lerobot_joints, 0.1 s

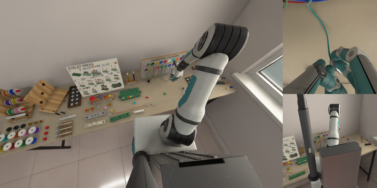R joints 23 32 110 16 35 102, 553 -163 111, 12 12 -98, -73 -66 -17, 26, tips 0 28 100, 16 -5 146, 11 14 147, -10 13 147, -15 -5 147. Torso joints 709. Base. Camera 7 180 837, 48 -4 -88, -8 -100 0
{"j1.pos": 22.8, "j2.pos": 32.2, "j3.pos": 109.8, "j4.pos": 16.2, "j5.pos": 35.2, "j6.pos": 102.0, "grip.pos": 16, "thumb_x.pos": 0.0, "thumb_y.pos": 28.1, "thumb_z.pos": 100.2, "index_x.pos": 15.8, "index_y.pos": -4.9, "index_z.pos": 146.1, "middle_x.pos": 10.7, "middle_y.pos": 14.2, "middle_z.pos": 147.3, "ring_x.pos": -10.1, "ring_y.pos": 13.4, "ring_z.pos": 147.1, "little_x.pos": -15.4, "little_y.pos": -5.3, "little_z.pos": 146.8, "t1.pos": 709.1, "forward.pos": 0.0, "left.pos": 0.0, "turn_left.pos": 0.0}

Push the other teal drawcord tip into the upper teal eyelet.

{"j1.pos": 22.2, "j2.pos": 31.8, "j3.pos": 104.4, "j4.pos": 12.3, "j5.pos": 44.6, "j6.pos": 92.0, "grip.pos": 7, "thumb_x.pos": 0.0, "thumb_y.pos": 27.9, "thumb_z.pos": 100.8, "index_x.pos": 15.7, "index_y.pos": -4.9, "index_z.pos": 146.1, "middle_x.pos": -0.5, "middle_y.pos": 13.7, "middle_z.pos": 143.5, "ring_x.pos": 1.5, "ring_y.pos": 12.0, "ring_z.pos": 142.7, "little_x.pos": -15.3, "little_y.pos": -5.3, "little_z.pos": 146.8, "t1.pos": 709.1, "forward.pos": 0.0, "left.pos": -0.1, "turn_left.pos": 0.0}
